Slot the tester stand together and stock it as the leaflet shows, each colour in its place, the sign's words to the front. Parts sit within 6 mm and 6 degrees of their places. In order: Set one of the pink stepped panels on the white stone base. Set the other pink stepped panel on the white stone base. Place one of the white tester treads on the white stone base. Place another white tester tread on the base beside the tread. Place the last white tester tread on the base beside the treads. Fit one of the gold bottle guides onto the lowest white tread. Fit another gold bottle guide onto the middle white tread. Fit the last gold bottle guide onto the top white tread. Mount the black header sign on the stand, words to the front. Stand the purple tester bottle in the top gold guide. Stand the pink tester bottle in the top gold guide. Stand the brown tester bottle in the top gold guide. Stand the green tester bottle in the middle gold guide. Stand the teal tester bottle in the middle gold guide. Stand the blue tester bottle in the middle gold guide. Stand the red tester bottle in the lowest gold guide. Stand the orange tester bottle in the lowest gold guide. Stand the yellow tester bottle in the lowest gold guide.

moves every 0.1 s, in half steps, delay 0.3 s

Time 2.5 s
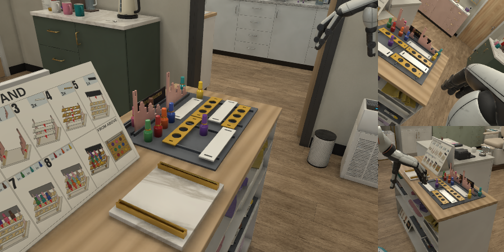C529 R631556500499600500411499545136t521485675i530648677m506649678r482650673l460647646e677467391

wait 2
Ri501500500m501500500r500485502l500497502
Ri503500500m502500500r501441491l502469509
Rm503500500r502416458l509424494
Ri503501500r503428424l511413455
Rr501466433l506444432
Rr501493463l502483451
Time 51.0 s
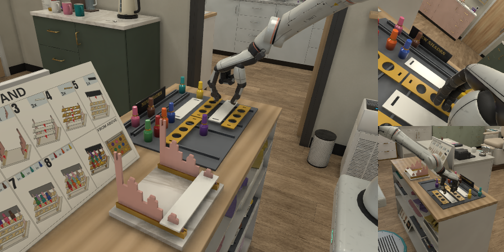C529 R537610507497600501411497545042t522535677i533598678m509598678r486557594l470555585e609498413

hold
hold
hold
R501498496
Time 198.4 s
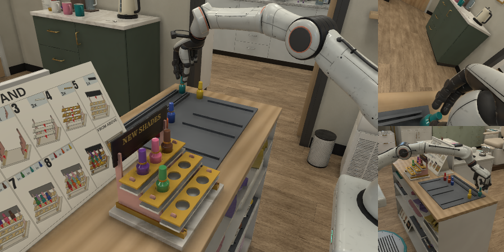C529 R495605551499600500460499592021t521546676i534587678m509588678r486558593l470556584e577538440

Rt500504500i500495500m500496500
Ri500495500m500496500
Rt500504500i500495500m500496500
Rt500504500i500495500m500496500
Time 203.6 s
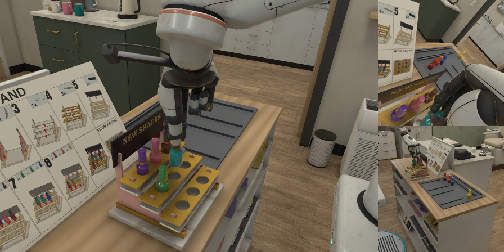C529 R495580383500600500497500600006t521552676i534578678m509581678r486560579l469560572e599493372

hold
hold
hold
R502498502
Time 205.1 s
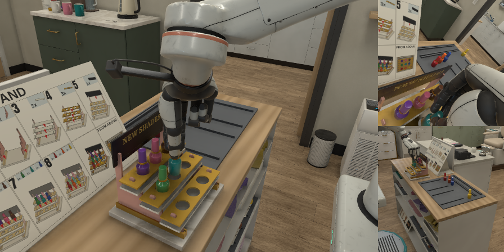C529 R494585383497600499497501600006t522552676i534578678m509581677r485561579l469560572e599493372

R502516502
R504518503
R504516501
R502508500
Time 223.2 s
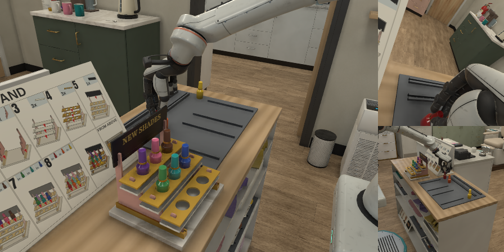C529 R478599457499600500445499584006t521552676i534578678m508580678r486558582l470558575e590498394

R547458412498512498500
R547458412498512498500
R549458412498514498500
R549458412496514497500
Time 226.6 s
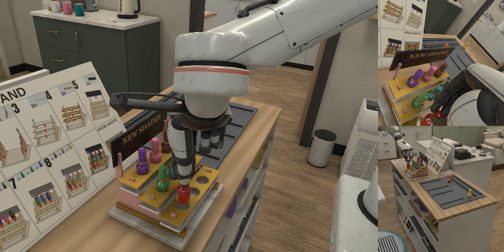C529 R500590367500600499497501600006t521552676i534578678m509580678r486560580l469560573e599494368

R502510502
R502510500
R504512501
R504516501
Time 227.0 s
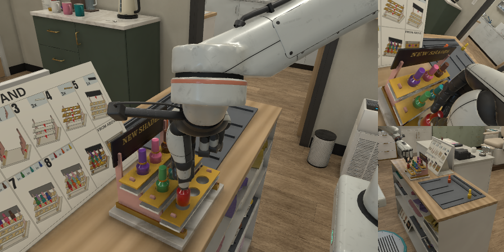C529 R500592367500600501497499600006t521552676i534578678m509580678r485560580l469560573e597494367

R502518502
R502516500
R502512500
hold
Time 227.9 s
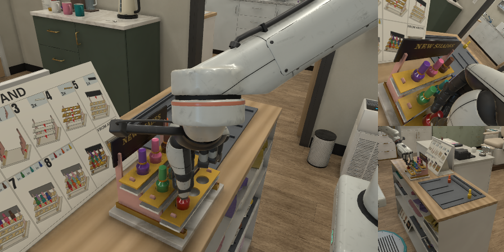C529 R500598367500600501497499600006t521552676i534578678m509580678r485560580l469560573e595495366

R502500502t500499500i500502500m500502500
Rt500499500i500503500m500503500
Rt500498500
Ri500502500m500502500
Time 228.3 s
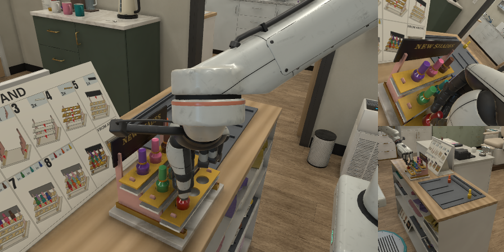C529 R500598367500600501497499600009t521550677i534579678m509581678r485560580l469560573e595495366

Ri500501500m500500499
R502482500t500496500i500506500m500504500r500497504l500500503
R504450503t500497500r500497509l501497507
R503428515r501497509l501498504
R502422537500498500500r500500504l501497507
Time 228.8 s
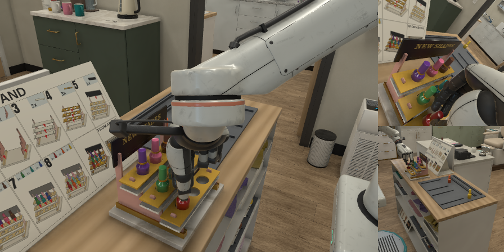C529 R500598367500600501497499600013t521548677i534582678m509584678r485560580l469560573e595495366

R503436564500494500500r500500503l501499505
R504460589500490500500r500500503l501499505
R505480603500488500500
R506488606500488500500r500500503l501500502
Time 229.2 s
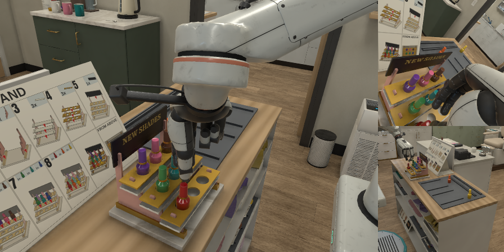C529 R500585371500600501496499600020t521546677i534587678m509587678r486557589l469557579e600493369

R506488608502488500500r500500503
R502492609502488500500r500500502l500500501
R497496610502488502500
R491498609504488503500
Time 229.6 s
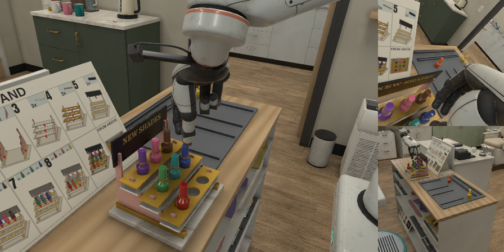C529 R500579391500600499487501599021t521545677i534588678m509587678r486557592l470556584e608491375

R488502606504488503500
R484506607502490502500
R479508608502492502500
R474512605504492503500
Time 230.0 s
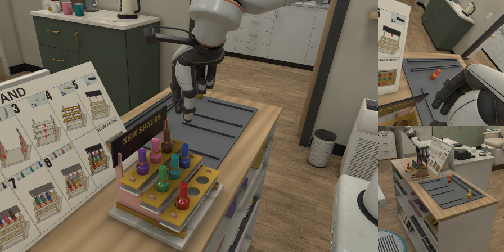C529 R499578415500600499478501598021t521545677i534588678m509587678r486557594l470556585e612490378

R468516604504490503500
R467516599502492502500
R466518601502492502500
R466520601504490503500
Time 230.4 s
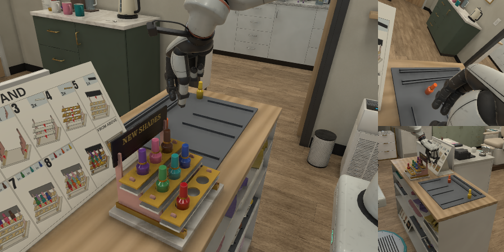C529 R494580438500600499470501595021t521545677i534588678m509587678r486557594l470556585e606492383

R470530592503490505500
R476546575501494504500
R483556550
R490562527504498503500
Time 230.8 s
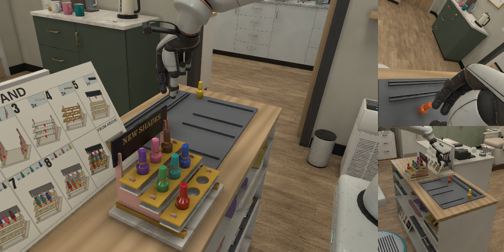C529 R486584460501600499463501593021t521545677i534588678m509587678r486557594l470556585e595496391

R496546507
R500522500
hold
hold
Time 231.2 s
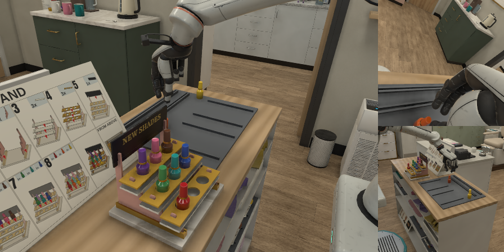C529 R482595472500600499460501592021t521545677i534588678m509587678r486557594l470556585e587501398

hold
hold
R502498498
hold
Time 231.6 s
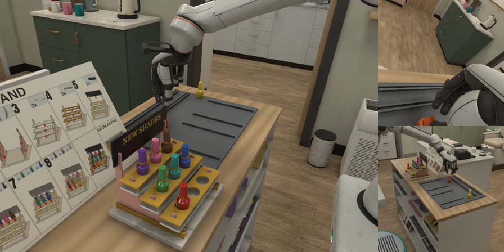C529 R482598472499600500460500592021t521545677i534588678m509587678r486557594l470556585e587501398

R500498498
R500498498
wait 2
R502514500
R502530500
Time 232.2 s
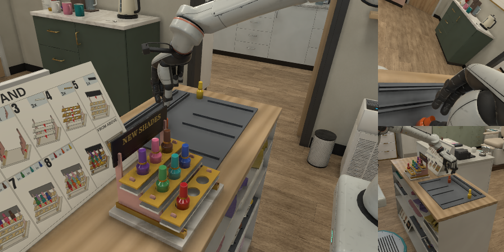C529 R481598472499600500460500592021t521545677i534588678m509587678r486557594l470556585e587501398

R502538500
R502532498
R504520499
hold
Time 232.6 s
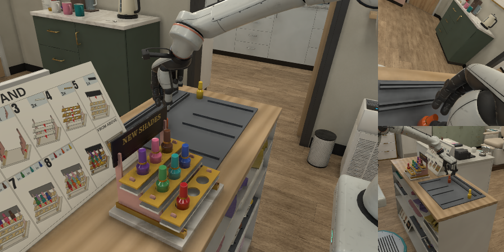C529 R481602472499600500460500592021t521545677i534588678m509587678r486557594l470556585e586502399

hold
Rt501503500i499497500m500497500
R502498500500502500500t501505500i499495500m500495500
Ri500494500m500495500
R500498498t500505500i500494500m500495500
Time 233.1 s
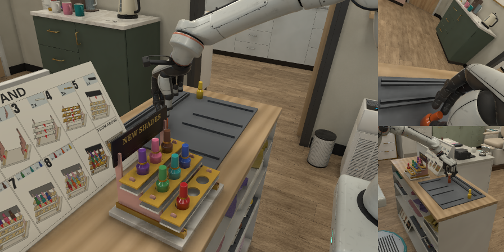C529 R482606472499600500460500592021t521545677i534588678m509587678r486557594l470556585e585502400

Rt500504500i500494500m500495500
Rt500502500i500494500m500495500
R502498500t500503499i500498499m500499499
Rt501508497i499498498m500498498r500500498l501500498
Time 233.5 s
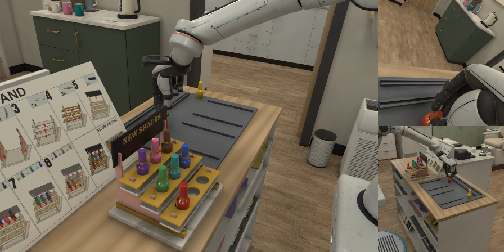C529 R482606472499600500461500592010t522550677i534582678m509582678r486557594l470556585e584502400

Rt501513496i499497498m500497498r500500496l501500496
Ri499495498m500495498r500500496
Ri499494498r500500496l501501496
Rr500500496l501501496
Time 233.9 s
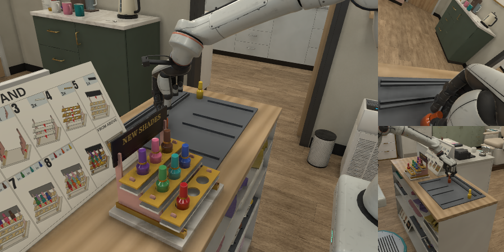C529 R482606472499600500461500592008t521551677i534579678m509580678r486557593l470556585e584502400

Rr500501496
Rr500501496l500501497
Rr500501496l500501497
R503494496
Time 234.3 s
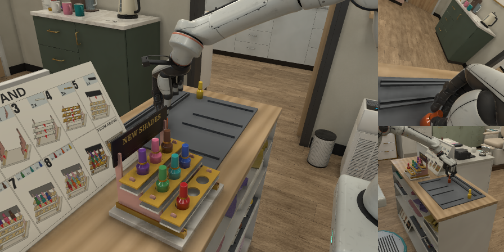C529 R482606472499600500461500592006t521553676i534580678m509581678r486557588l470557579e584502400

R512474482m499494497r499501496l500501497
R522456464500502500500
R536454436500506500500
R547466414500510500500m500495498r500502499l500501498
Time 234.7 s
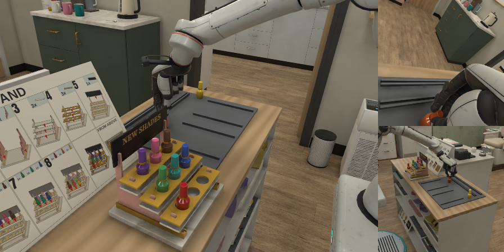C529 R482606472499600500461500592006t521553676i534580678m509581678r486558583l470558575e584502399

R551472404500510500500
R550474406498508498500
R550474406496508497500i498494498r499502499
R552474407496510497500
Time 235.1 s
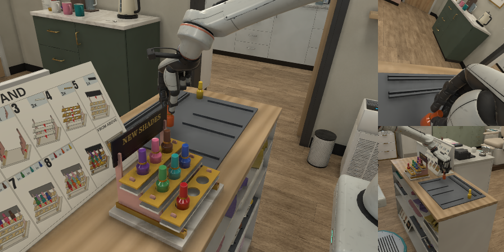C529 R489597459498600501465499594006t521553676i534580678m508580677r486559580l469559573e595496391

R553474405497510495500
R551472404497510495500
R547472402496510497500
R541470400496510497500
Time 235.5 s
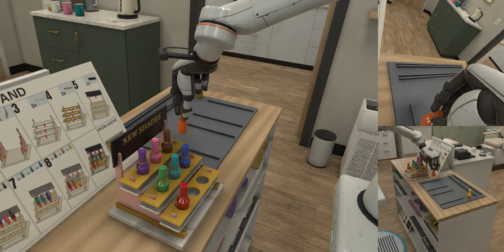C529 R500592438497600501471498596006t521553676i534580678m509580678r485561579l469560572e608491382

R529468400497510495500
R515464399497512495500
R499462400495514497500
R487462397495514497500
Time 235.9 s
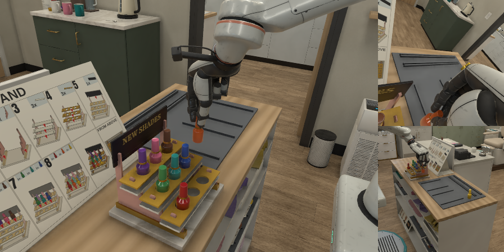C529 R510586417497600501479499598006t521553676i534580678m509580678r485561579l469560572e621489378

R478472399497516495500
R475490407497518495500
R477524424
R486556452
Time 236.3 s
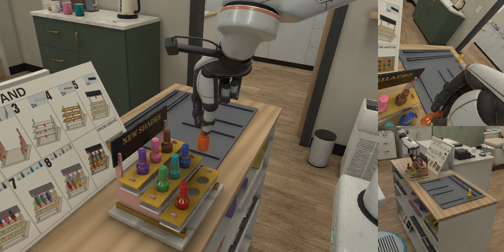C529 R510577395498600500489499599006t521553676i534580678m509580678r485561579l469560572e620489377

R495566476496500499500
R500558492
R502534500
hold
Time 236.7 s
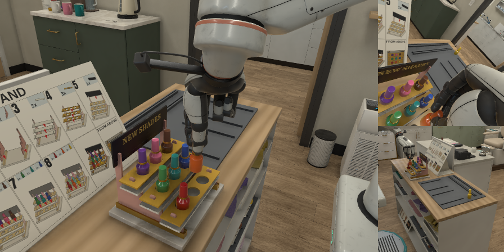C529 R506581378500600500497500600006t521553676i534580678m509580678r485561579l469560572e608491372

R502498500
hold
hold
R502504500502500502500
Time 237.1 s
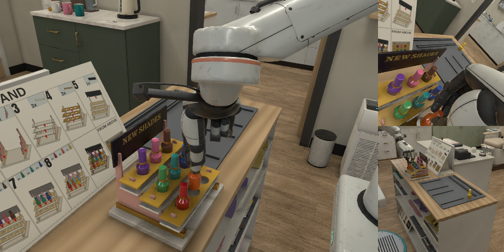C529 R506590377500600499497501600006t521553676i534580678m509580678r485561579l469560572e605492372

R502508500
R502510500502500500500
R502510502
R502512502
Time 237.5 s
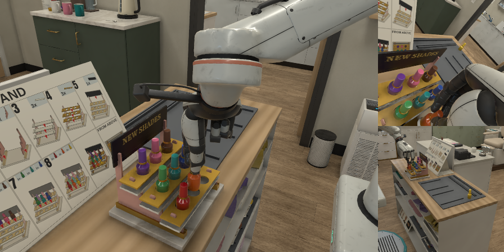C529 R506590377499600500497500600006t521553676i534580678m509580678r485561579l469560572e605492372

R504512501
R504514501
R502516502
R502518502
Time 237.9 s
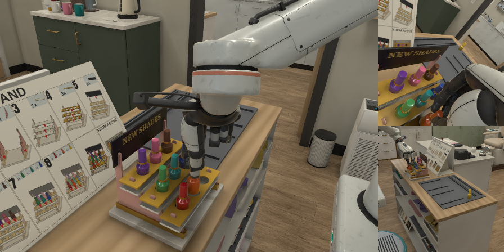C529 R505593377499600500497500600006t521553676i534580678m509580678r485561579l469560572e604492371

R502516500
R502508500
hold
hold
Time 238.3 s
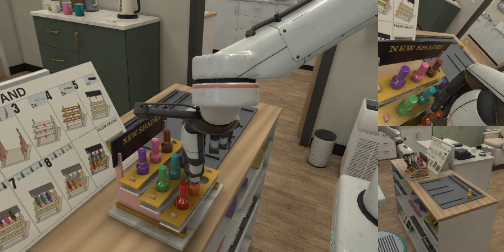C529 R506597377499600500497500600006t521553676i534580678m509580678r485561579l469560572e603492371

hold
hold
R503500505
hold
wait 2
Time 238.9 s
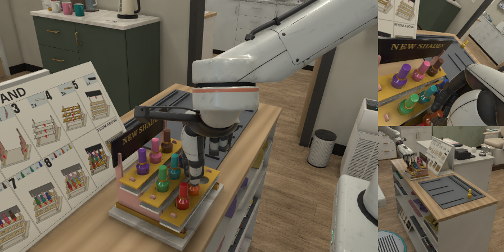C529 R505598377499600500497500600006t521553676i534580678m509580677r485561579l469560572e602492371

Rt501505499i499497499m500498499
Rt500501500i500499500m500499500
Rt500499500i500501500m500501500
Rt500499500i500502500m500502500
Rt500498500i500503500m500503500
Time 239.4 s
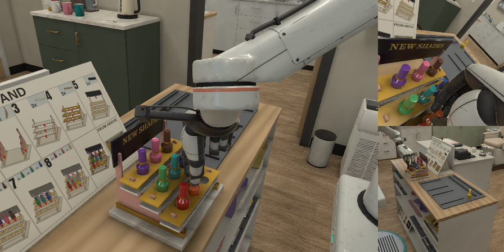C529 R506598377499600500497500600006t521552676i534580678m509580678r485561579l469560572e602492371

hold
Rm500502500
hold
R502482502t500496500i500504500m500504500r500499502l500499502
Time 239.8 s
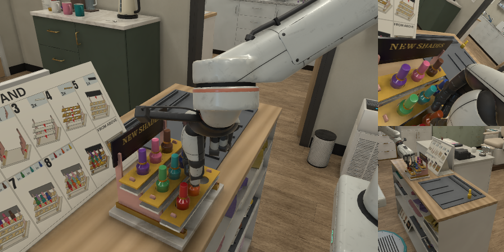C529 R506598377499600500497500600011t521550677i534582678m509582678r485561579l469560572e602492371

R502452502m500504500r501499502l499499502
R503430517i500504500r501497508l500497507
R504426538r501498505l501496506
R507442565500498500500r500496506l502498508
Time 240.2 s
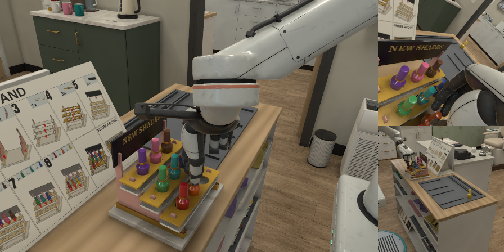C529 R506595377499600500497499600016t521548677i534585678m509585678r485560580l468559573e603492371

R506470587500494500500r500497505l501501504
R508494600500492498500l501501504
R508502606502492500500r500500503
R508504606502492500500r500501502
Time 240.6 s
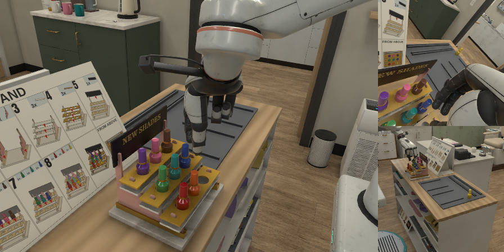C529 R506582388499600500496500600020t521546677i534588678m509587678r487557588l469555581e610491374

R508502606502492500500l500499501
R508504606504494503500r499501502l500499501
R509504604504494503500
R509504602504494501500
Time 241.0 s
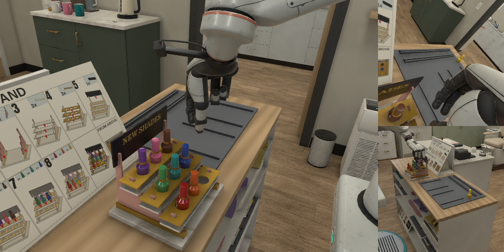C529 R507582411500600499489501599021t521545677i534588678m509587678r487556592l470556584e615490377

R508504606504494501500r500501501
R508506608504494503500
R509506604502494502500
R508506606502492500500
